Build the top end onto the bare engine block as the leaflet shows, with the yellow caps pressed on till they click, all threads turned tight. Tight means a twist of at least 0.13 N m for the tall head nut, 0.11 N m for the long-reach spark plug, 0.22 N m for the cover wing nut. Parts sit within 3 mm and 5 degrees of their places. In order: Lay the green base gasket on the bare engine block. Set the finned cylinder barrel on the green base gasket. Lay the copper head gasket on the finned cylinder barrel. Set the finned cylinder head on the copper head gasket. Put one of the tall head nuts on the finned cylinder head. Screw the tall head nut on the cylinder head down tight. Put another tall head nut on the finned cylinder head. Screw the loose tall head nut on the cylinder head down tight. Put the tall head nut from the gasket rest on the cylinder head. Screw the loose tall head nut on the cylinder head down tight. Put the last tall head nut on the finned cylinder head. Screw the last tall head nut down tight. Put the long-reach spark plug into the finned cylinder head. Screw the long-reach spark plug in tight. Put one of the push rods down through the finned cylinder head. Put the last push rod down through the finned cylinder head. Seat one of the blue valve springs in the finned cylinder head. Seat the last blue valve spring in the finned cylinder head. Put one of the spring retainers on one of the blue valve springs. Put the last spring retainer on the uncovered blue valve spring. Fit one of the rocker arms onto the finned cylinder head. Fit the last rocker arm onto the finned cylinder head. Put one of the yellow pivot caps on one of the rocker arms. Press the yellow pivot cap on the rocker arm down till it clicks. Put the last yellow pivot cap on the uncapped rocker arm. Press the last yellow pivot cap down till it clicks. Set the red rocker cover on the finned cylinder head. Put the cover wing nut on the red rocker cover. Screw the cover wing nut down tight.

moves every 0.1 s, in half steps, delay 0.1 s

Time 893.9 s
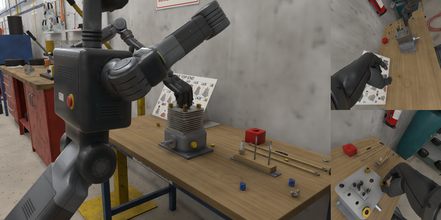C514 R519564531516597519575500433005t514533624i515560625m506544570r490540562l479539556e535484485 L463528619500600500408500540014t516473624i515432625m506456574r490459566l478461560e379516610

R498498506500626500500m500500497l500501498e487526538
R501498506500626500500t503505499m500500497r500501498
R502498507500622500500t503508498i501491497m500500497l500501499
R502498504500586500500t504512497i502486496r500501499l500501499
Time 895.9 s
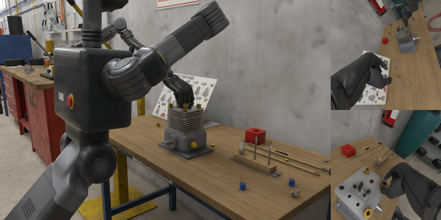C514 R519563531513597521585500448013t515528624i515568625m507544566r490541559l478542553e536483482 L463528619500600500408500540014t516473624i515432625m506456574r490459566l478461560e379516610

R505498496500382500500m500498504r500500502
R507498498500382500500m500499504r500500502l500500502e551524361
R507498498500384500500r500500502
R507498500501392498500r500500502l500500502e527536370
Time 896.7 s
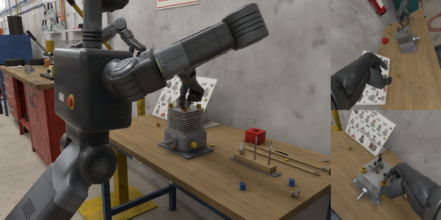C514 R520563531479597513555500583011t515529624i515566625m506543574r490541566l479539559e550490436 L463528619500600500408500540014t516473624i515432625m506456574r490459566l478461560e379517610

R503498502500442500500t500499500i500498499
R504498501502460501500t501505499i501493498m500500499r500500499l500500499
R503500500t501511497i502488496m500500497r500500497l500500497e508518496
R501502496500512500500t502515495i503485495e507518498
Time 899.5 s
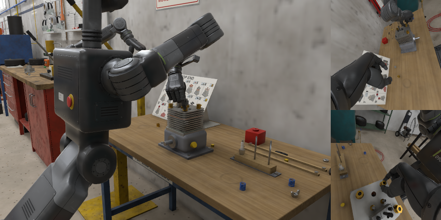C514 R519564531526597495483499402004t514534624i516560625m506545563r490543556l478542551e533491493 L463528619500600500408500540014t516473624i515432625m506456574r490459566l478461560e379516610

R502498497502460501500t500499500i500501500e490482500
R502498494502422501500t500498500
R500498493500398503500t500498500i500501500
R499498492499394502500t500498500i500501500
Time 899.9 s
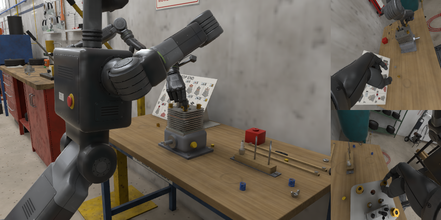C514 R519563531526597502509500400007t514532624i516562625m506545562r490543556l478542551e532488492 L464528619500600500408500540014t516473624i515432625m506456574r490459566l478461560e379516610

R500496493500392500500t499498500i500502500
R503498492500394500500e518476453
R505498494500394500500t500499500i500502500m500500502r500499502l500499501e526478439
R505498494500396500500t501498500m500497504r500498503l501498505e535488426
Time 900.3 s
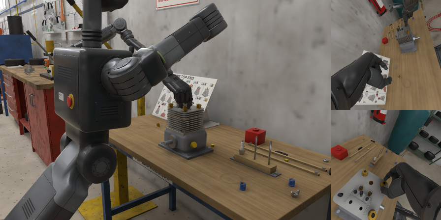C514 R519563531517597519575500434011t514529624i516564625m506545562r490543556l478542551e535484485 L463528619500600500408500540014t516473624i515432625m506456574r490459566l478461560e379516610

R506498495500394500500m500499507r500497504l500499503e540494410
R508498496500394500500t501502501i499497500m500499510r500499508l501498507e545504394
R507498498500394500500t501503501i500495500m500501508e548518379
R506498499502400501500t501504500r500500505
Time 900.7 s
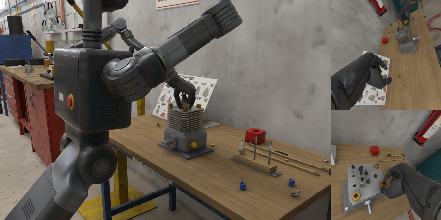C514 R520563531497597525599500512010t514529624i515565626m506543572r490540563l478539557e545484461 L463528619500600500408500540014t516473624i515432625m506456574r490459566l478461560e379516610

R504500498500436500500
R501500498501480498500t501508498i501493498m500500499r500500499l500500499
R497500500500542500500t501513496i502487495m500500497r500500497l501500497e482480557
R494500501502590501500t501516495i502484494
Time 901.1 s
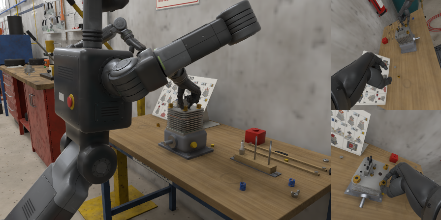C514 R520564530489597522590500545005t515533624i516561625m506544574r490540565l479539559e548486454 L464528619500600500408500540014t516473624i515432625m506456574r490459566l478461560e379516610

R493500500500614500500m500500497r500500497l501501497
R493500500500620500500t503515495m500500497r500500497l501501497e447492630
R494498501500620500500t505515495m500500497
R493498502500620500500m500500497r500500497l500500498
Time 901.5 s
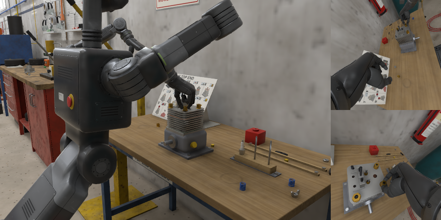C514 R519564531507597524595500470003t513534623i516560625m506544570r490540561l479540555e538483479 L463528619500600500408500540014t516473624i515432625m506456574r490459566l478461560e379516610

R495500504498620499500
R496500505498620499500m500500497r500501497l500500498e472524561
R498498506500618500500
R501498506500620500500m500500497r500501498l500501498
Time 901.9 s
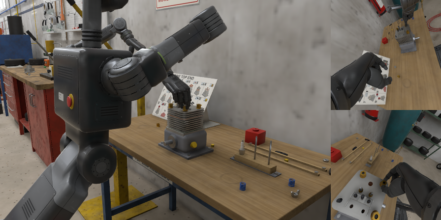C514 R519564531522597513552500415003t513534623i516560625m507544567r490540559l479540553e534487489 L463528619500600500408500540014t516473624i515432625m506456574r490459566l478461560e379516610

R502500507500620500500
R504500505500612500500t505514496m500501497r500501499l500501499
R503498502500574500500
R503498500500532500500
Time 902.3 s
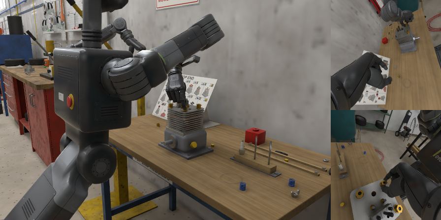C514 R519564532524597493474499404003t513534623i516561625m507544564r490541557l478541551e534493493 L463528619500600500408500540014t516473624i515432625m506456574r490459566l478461560e379516610

Rr499501499l500501499
hold
hold
Rt503507498i501492498
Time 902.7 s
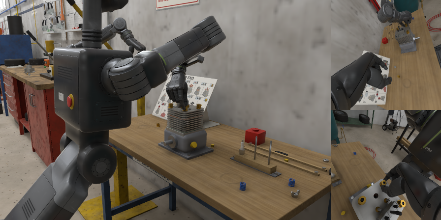C514 R519564532523597489461499408004t514534624i516561625m507545563r490542556l478542551e535494493 L463528619500600500408500540014t516473624i515432625m506456574r490459566l478461560e379516610

R502496497500492500500t499500500i500499500r501500501l500499501
R501496496500456500500t500499500i500501500e488484503
R500498493500414500500t500498500i500501500
R499498492500388500500t501498500i500502500
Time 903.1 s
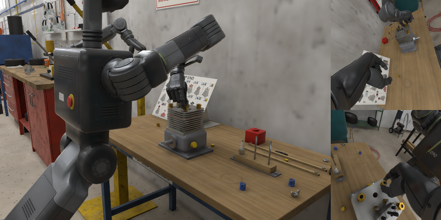C514 R519564532525597494480499402007t513532624i515563625m507545563r491542557l478541551e534493493 L464528619500600500408500540014t516473624i515432625m506456574r490459566l478461560e379516610

R499496492500386500500t500498500i500502500
R502496491502384501500t500498499i500502499e504470471
R504498491500384500500e515470456
R504498491500386500500t501498500i500501500m500500502r500498503l501500501e521474446
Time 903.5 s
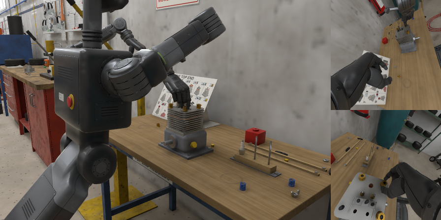C514 R519563531520597515558500418010t514530623i515565625m507545563r491542557l478541551e534487489 L463528619500600500408500540014t516473624i515432625m506456574r490459566l478461560e379516610

R505498494500386500500t501498501m500499506r500497504l501499505
R506498495500386500500t501498501r499499506
R506498495500386500500m500497506r499500504l500499503
R505498496500384500500i500501500m500498504r500500502l500500502e549512374
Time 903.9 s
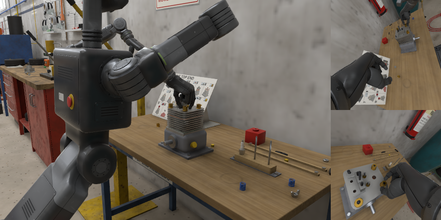C514 R520564531504597525599500485013t515528624i515566625m507544568r490540562l479540556e540484475 L463528619500600500408500540014t516473624i515432625m506456574r490459566l478461560e379516610

R507498498500384500500m500499504r500500502l500500502
R506498499500388500500r500500502e535532359
R507500500500394500500t501501500i500499500m499502503r500500503l501499502
R506498502502406501500t500504500i500495500e504516408
